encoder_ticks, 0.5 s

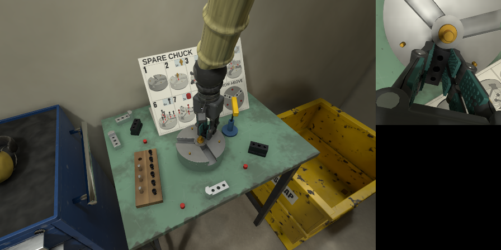R joints 141 -7 -5 116 20 -26 49, 663 -226 89, 1 -1 -100, 92 40 0, 24. Torso joints 652. Camera 297 52 582, 61 -34 -71, -52 -85 -4
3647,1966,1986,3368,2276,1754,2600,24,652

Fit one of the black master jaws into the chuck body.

3649,1965,1988,3369,2277,1753,2601,40,652
